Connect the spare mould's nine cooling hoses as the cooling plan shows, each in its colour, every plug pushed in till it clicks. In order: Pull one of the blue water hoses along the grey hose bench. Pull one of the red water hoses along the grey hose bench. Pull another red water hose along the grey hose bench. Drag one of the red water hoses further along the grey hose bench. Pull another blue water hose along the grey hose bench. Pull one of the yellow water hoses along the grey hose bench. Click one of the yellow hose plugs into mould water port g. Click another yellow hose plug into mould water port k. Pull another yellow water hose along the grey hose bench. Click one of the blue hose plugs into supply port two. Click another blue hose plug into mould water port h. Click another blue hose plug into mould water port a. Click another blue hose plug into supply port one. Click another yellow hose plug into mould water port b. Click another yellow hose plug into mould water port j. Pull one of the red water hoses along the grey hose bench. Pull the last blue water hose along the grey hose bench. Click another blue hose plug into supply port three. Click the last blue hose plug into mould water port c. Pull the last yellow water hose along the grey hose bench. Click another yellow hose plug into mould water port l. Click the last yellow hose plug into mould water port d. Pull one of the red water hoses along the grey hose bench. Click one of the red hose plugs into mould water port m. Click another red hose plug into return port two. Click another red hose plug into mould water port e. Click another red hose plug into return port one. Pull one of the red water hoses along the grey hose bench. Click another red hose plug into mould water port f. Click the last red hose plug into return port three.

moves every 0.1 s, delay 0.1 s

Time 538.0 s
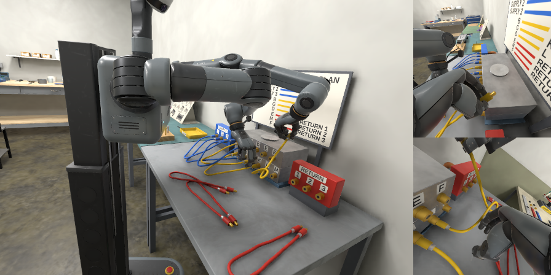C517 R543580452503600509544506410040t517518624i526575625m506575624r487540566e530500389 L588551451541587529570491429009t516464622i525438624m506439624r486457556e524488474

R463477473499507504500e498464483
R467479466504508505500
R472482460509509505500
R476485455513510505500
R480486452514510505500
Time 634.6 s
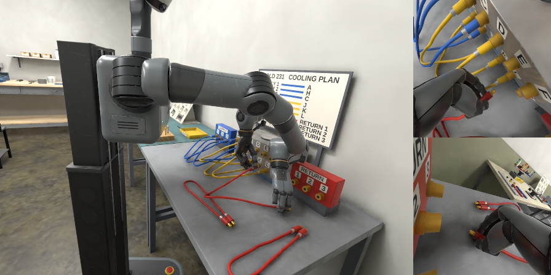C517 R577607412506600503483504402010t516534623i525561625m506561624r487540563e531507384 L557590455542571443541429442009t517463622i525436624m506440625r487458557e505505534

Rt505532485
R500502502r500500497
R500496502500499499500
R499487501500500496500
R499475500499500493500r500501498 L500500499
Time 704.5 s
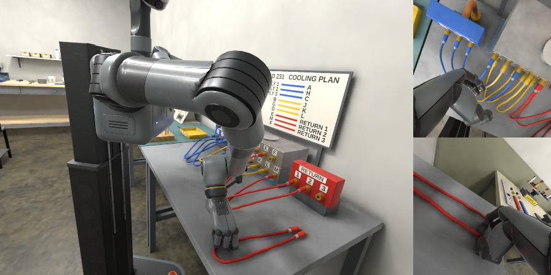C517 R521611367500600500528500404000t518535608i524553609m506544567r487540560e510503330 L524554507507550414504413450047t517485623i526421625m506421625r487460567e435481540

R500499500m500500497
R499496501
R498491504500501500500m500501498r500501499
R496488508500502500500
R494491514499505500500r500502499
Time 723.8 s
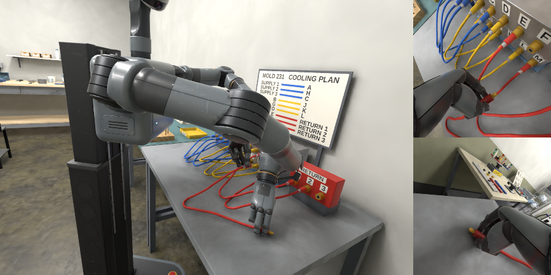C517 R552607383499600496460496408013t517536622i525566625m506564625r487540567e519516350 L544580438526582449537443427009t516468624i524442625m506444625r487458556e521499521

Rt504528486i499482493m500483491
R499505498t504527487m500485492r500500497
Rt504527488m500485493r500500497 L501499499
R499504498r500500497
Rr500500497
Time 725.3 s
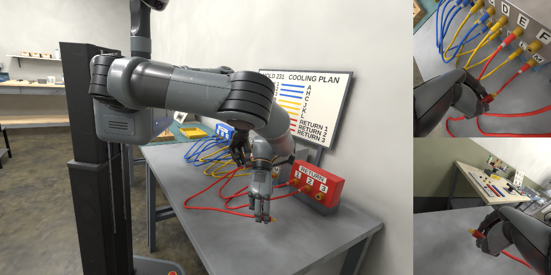C517 R552596383513599489460495409009t517537622i525563624m506562624r487542557e519508347 L544580437526582449537443427009t516468624i524442625m506444625r487458556e521499521

hold
R499499500 L499499501
R499494501499500498500 L499497501
R499487500497500495500 L500494500501500498500
R500476499496500490500 L499489501502500494500
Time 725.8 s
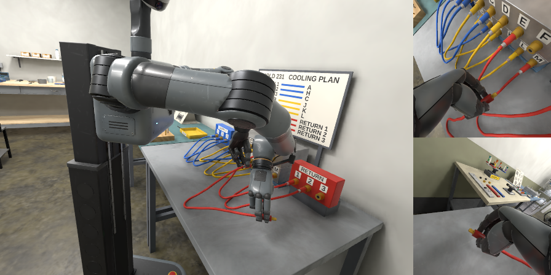C517 R552594383515598488459495409009t517537622i525563624m506562624r487542557e519506347 L544580438526582449536443426009t516468624i524442625m506444625r487458556e521498521

R501467499495499487500 L498485504504500491500
R504462498497498485500 L497482510506500489500
R507462495499496484500 L496481515507499488500
R510467494502493485500 L497482518508498489500
R513474495504491486500 L499485519509498490500
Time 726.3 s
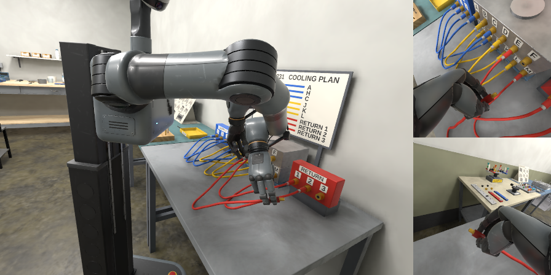C517 R555575382541590487464503407009t517537622i525563624m506562624r487542557e515492341 L543571443542581458526445421009t516468624i524442625m506444625r487458556e519491522

R514480498507490489500 L501488518510497493500
R513485502508488492500 L502491516509496496500
R513489506509487494500e486488483 L504493513509496499500
R513492509511487495500e487492485 L506495511509496501500
R513495512511487496500 L507498507508495503500
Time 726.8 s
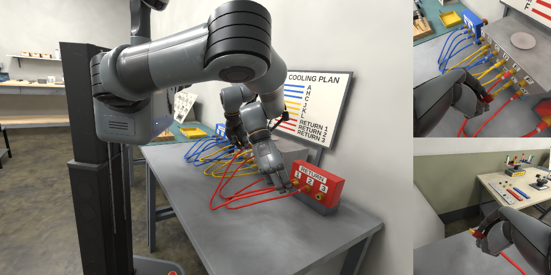C517 R563565384557582511487523404009t517537622i525563624m506562624r487542557e508485332 L544565453551583476527458414009t516468624i524442626m506444625r487458556e519488521

R512498516511486497500 L509500504508495505500
R511501519511486498500 L512503501508496507500
R511503522511486499500 L514506499508496509500
R511506526510487499500 L515510497506496512500
R510509527509488500500 L516512494504496515500
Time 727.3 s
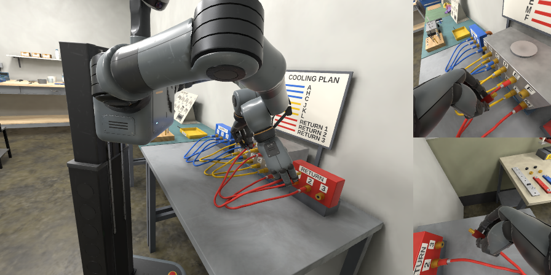C517 R569565396552574542512542410009t517537622i525563624m506562624r487542557e506487327 L550567455540591492539475412009t516468624i524442626m506444625r487458556e525491513

R508510525507490502500 L516514494501498517500e510511482
R507511522505493504500 L514516494499499517500
R506512519503495506500 L513518495497499516500
R506513516502497507500 L512519496496500514500
R505511511502499505500 L510516498497500510500
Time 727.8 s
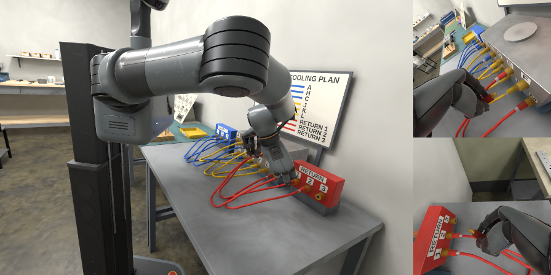C517 R572571409540573556521552417009t516537622i525563624m506562624r487542557e511493332 L557576452509599492549488413009t516468624i524442626m506444625r487458556e530499505

R503509506501499504500 L506512500498500506500
R501504502 L502506500498500503500
L500501500
Rt506528487r500501500
hold
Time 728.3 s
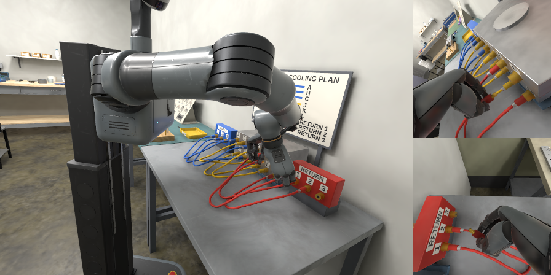C517 R573574411535574557519554418009t516537622i525563624m506562624r487542557e512495334 L559581452500599488550490414009t516468624i524442625m506444625r487458556e530501505

L501499501
L506499504
L511498507
L514498509
L516498510
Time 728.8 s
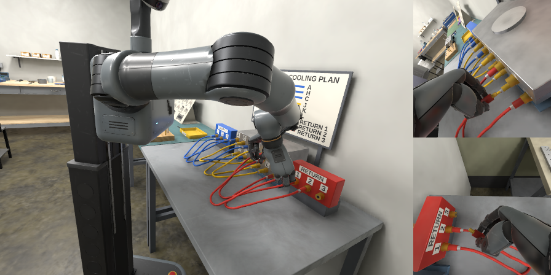C517 R573574411535574557519554418009t517537622i525563624m506562624r486543557e512495334 L562580454501599488550489414009t516468624i524442625m506444625r487458556e530501505

L512499507
L507499504
L505499503
L505499503
L505500502
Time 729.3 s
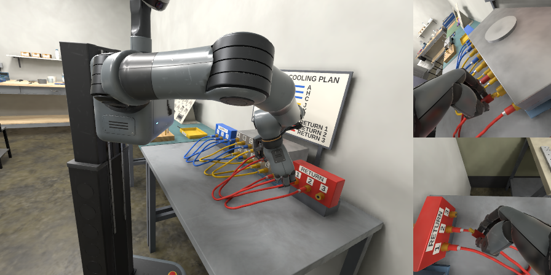C517 R573574411536574557519554418009t517537622i525563624m506562624r486543557e512495334 L568580457501599488550489414009t516468624i524442625m506444625r487458556e530501505

L504500502
L502500501
hold
hold
hold
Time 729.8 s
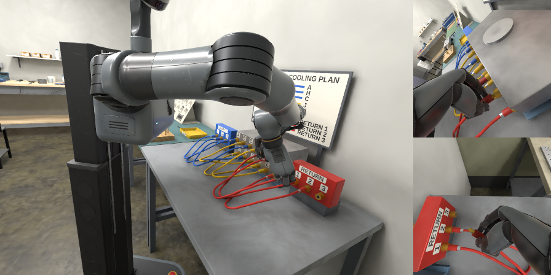C517 R573574411536574557519554418009t518537622i525563624m506562624r486543557e512495334 L569580458501599488550489414009t516468624i524442626m506444625r487458556e530501505

hold
L501499500500498500500
L503499500500497499500
L504499501500498499500
L506499502499499499500
L507499503498500499500
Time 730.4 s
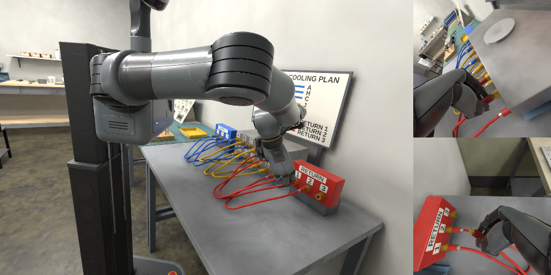C517 R573574411536574557519554418009t518537622i525563624m506562624r486543557e512495334 L570580458501599488552489415009t516468624i524442626m506444625r487458556e530501505

L508499503497500499500
Rt504528487i499483494m500486494 L509499503498500498500
L509499503498500498500
L510499502498500498500
L510499502498500497500
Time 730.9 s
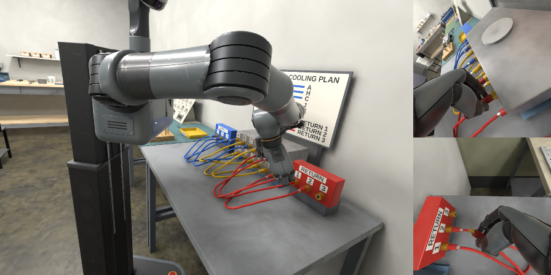C517 R573574411536574557519554418009t517537622i525563624m506562624r486543557e512495334 L571580459502599484552485416008t515468624i524442626m506444625r487458556e530502506

L510500503498499497500
L509500505497499497500
L509500506
L509500506498500498500
L509500506498500498500
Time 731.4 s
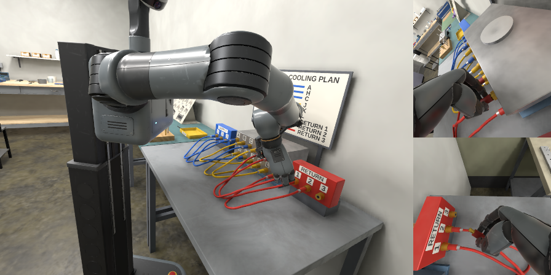C517 R573574411536574557519554418009t517537622i525563624m506562624r486543557e512495334 L571580459505598480552481417008t515467624i524442626m506443625r487458556e528501509

L507499506498500498500
L507499504498500498500
R501501501 L507499503498500498500
L504498502
L501498501
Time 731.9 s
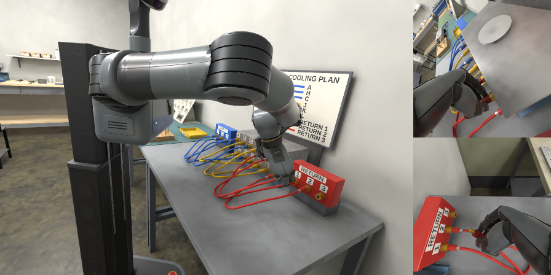C517 R573574411536574557519554418009t517537622i525563624m506562624r486543557e512495334 L572580460506597477551477417008t515467624i524442626m506443625r487458556e527501511

L499498500
L497498499
L496498498
hold
hold
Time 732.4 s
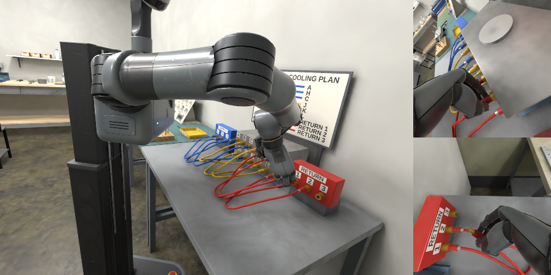C517 R574575411535574557519554418009t517537622i525563624m506562624r486543557e512495334 L571580459508597477552476418008t515468624i524442626m506443625r487458556e527501512

L497498499
Lt505464484r500499500
L498499500t504474491i499513495m500510494r500500502
L499499500t502496498i501494499m500494498r500502506
Lt501512500i501486499m500487499r500501507
L499498500t501515500i501486499m500482500r500500507
L498494500501500500500t501516500i501487500r500501505
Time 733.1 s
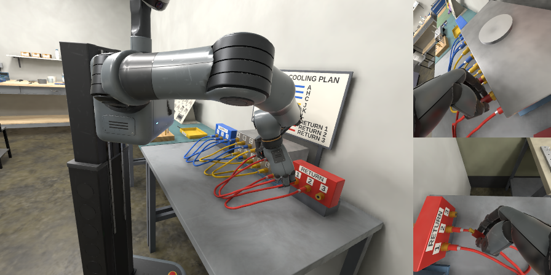C517 R573574411536574557519554418009t517537622i525563624m506562624r486543557e512495334 L571580459507597477551476418021t517472623i525434625m506435624r487459562e527501512

L497490499502501500500t500507500i501494500m500493501
L492487495504502500500t500501500m500498500
L485486490506502501500
L479489485507502501500
L476494484507503500500
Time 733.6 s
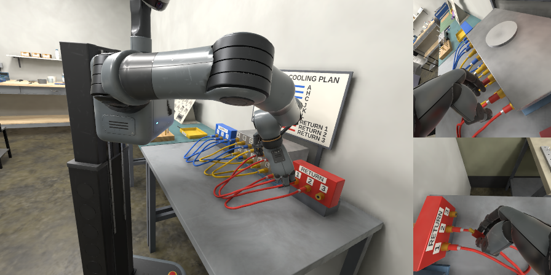C517 R573574411535574557519554418009t517537622i525563624m506562624r486543557e512495334 L567574456506598483549483415041t517482624i526425625m506425624r487460566e528498509

L480496488506502500500
L487497493504501501500
L494499496
hold
L500500500
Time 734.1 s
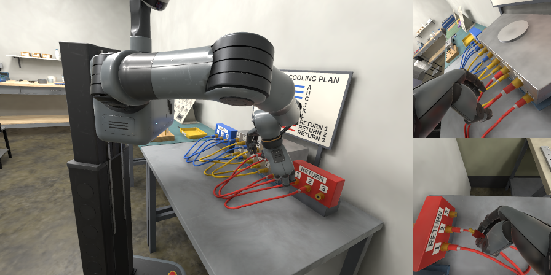C517 R573574411536574557519554418009t517537622i525563624m506562624r486543557e512495334 L559572451505599491547490412040t517482624i526425625m506425624r487460566e530497505

hold
R500499499 L499499501t500502500i500498500m500498500
R501497498499499499500 L497494504t500504500i500496500m500496500
R502494497497498498500 L494489510498501499500
R504493492493495497500 L487486523493503497500
R505493488489492497500 L480485535489505495500
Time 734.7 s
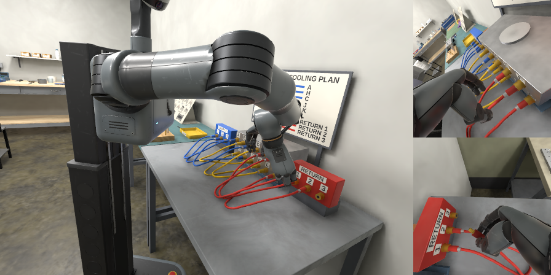C517 R574573410536575555522551417009t517537622i525563624m506562624r486543557e512493334 L557569454506599488546487412047t517485624i526421625m506421624r487460566e525494513

R506495488487491499500 L477486541486507494500e455482560
R508497489486491500500 L476488542485507494500
R508501489487492501500 L477491541484507495500
R508503488488494503500 L479492539484508496500
R508505489488495504500 L480492537484508496500
